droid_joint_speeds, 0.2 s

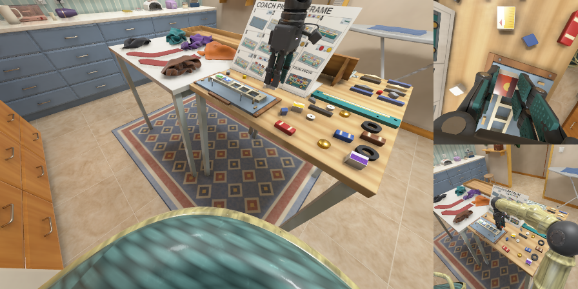R joints 147 14 49 96 -34 -74 -15, 661 36 915, -1 -1 -100, -92 39 1, 32. Torso joints 285. Base. Camera 110 30 1134, 62 25 -74, 38 -92 0

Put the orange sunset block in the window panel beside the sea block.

[-0.19, -0.45, 0.12, -0.48, 0.14, -0.07, 0.12, 1.00, 0.003, 0.000, 0.000, 0.00]
